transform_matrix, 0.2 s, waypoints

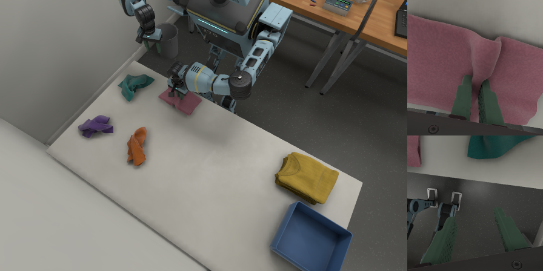R 349 -256 959, 0 1 -100, 37 -93 -1, 50. L 450 -21 834, 0 0 -100, -1 -100 0, 11. Base. Camera 984 470 1898, -35 -22 -91, -55 84 1
right matrix: 0.931 0.365 0.003 0.349 0.365 -0.931 0.007 -0.256 0.006 -0.005 -1.000 0.959; gripper: 0.050
left matrix: 1.000 -0.009 -0.001 0.450 -0.009 -1.000 -0.001 -0.021 -0.001 0.001 -1.000 0.834; gripper: 0.011
base: 0.000 0.000 0.000

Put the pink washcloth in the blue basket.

right matrix: 0.931 0.365 0.004 0.349 0.365 -0.931 0.007 -0.256 0.006 -0.005 -1.000 0.959
left matrix: 1.000 -0.008 -0.001 0.450 -0.008 -1.000 0.000 -0.021 -0.001 0.000 -1.000 0.855; gripper: 0.001
